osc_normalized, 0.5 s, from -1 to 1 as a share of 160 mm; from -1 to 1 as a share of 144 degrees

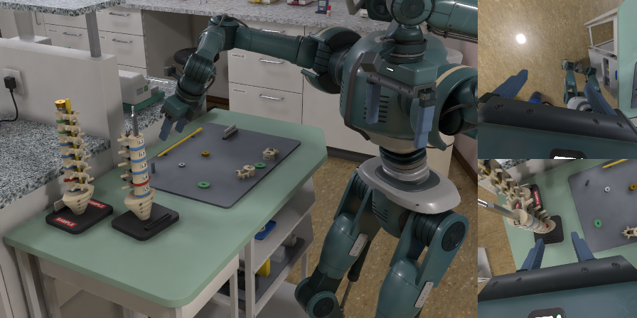R 506 -278 1067, 24 -42 -88, -88 -48 -1, 53. L 322 335 1261, 0 0 -100, 0 -100 0, 110. Base. Camera 954 999 1639, -40 -80 -44, -89 46 -2

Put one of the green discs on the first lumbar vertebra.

[-0.422, -0.403, -0.616, 0.001, 0.000, 0.024, 0.04, 0.000, 0.000, 0.000, 0.000, 0.000, 0.000, -1.00, 0.000, 0.000, 0.000]
